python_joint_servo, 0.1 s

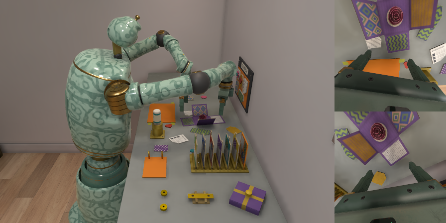R joints 117 12 -108 62 -102 99 -132, 636 -89 85, -1 1 -100, 52 85 0, 100. L joints 127 11 -109 104 132 -83 80, 454 -4 87, 0 -3 -100, -49 -87 3, 100. Torso joints 194. Base. Camera 72 -1186 713, 21 86 -47, 97 -24 -1
right.servo_j([2.040, 0.212, -1.881, 1.081, -1.786, 1.726, -2.303])
right.gripper.move(0.100)
left.servo_j([2.216, 0.198, -1.899, 1.815, 2.306, -1.449, 1.404])
left.gripper.move(0.100)
torso.move(0.194)
base.move(0.000, 0.000, 0.000)

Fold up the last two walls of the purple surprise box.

right.servo_j([2.014, 0.117, -1.898, 0.912, -1.764, 1.729, -2.620])
left.servo_j([2.268, 0.128, -1.949, 1.835, 2.315, -1.372, 1.667])
torso.move(0.193)
